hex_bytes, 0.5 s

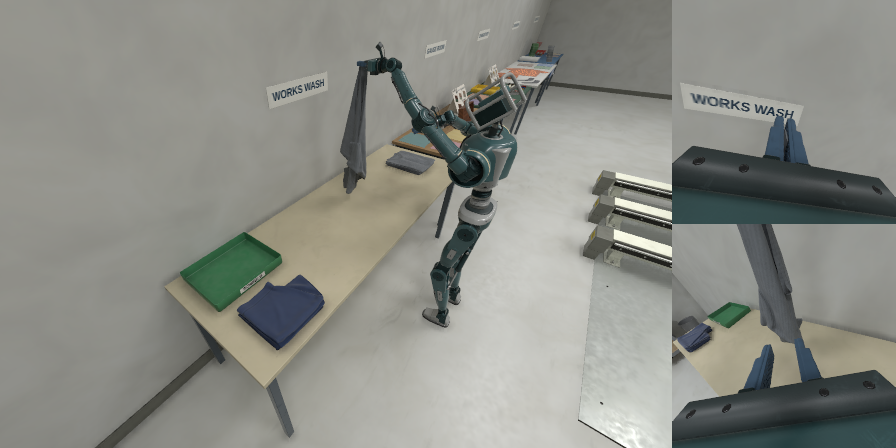R 467 628 1680, -93 36 -3, -3 1 100, 30. L 120 259 1649, -73 4 69, 69 0 73, 4. Base. Camera 1110, -1 62 78, 100 2 0

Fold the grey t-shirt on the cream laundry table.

5308957CA8596E87C19B64C080C79381E682801F2E800800800
